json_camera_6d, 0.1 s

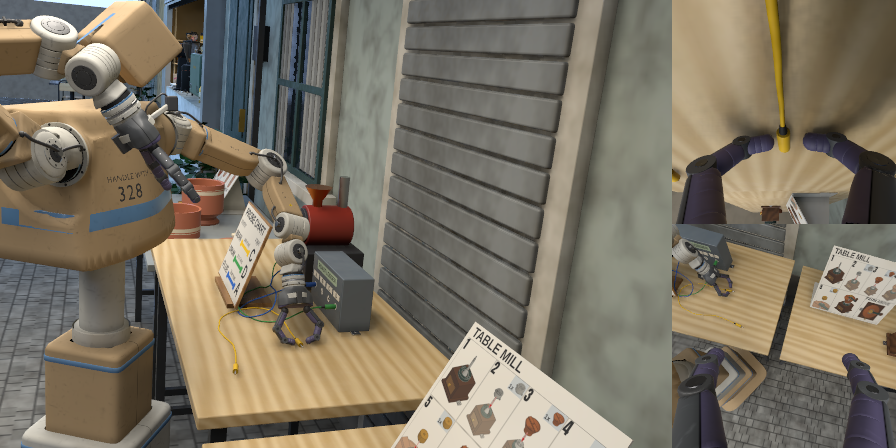R -269 -60 1176, 46 77 45, 51 18 -84, 126, tips 0 -74 146, 0 74 147. L -92 305 1728, 10 97 -21, 92 -1 40, 27, tips 0 27 130, 0 -17 130. Base. Camera 710, 9 -97 -23
{"right": {"position": [-0.269, -0.060, 1.176], "rotation": [0.724, -0.616, 0.311, 0.512, 0.179, -0.840], "gripper": 0.126, "thumb": [0.000, -0.074, 0.146], "index": [0.000, 0.074, 0.147]}, "left": {"position": [-0.092, 0.305, 1.728], "rotation": [-0.388, 0.237, 0.891, 0.916, -0.009, 0.401], "gripper": 0.027, "thumb": [0.000, 0.027, 0.130], "index": [0.000, -0.017, 0.130]}, "base": [0.000, 0.000, 0.000]}

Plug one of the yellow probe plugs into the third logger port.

{"right": {"position": [-0.269, -0.060, 1.176], "rotation": [0.724, -0.616, 0.310, 0.512, 0.179, -0.840], "gripper": 0.126, "thumb": [0.000, -0.074, 0.146], "index": [0.000, 0.074, 0.147]}, "left": {"position": [-0.092, 0.306, 1.729], "rotation": [-0.395, 0.237, 0.888, 0.912, -0.010, 0.409], "gripper": 0.024, "thumb": [0.000, 0.027, 0.130], "index": [0.000, -0.012, 0.130]}, "base": [0.000, 0.000, 0.000]}
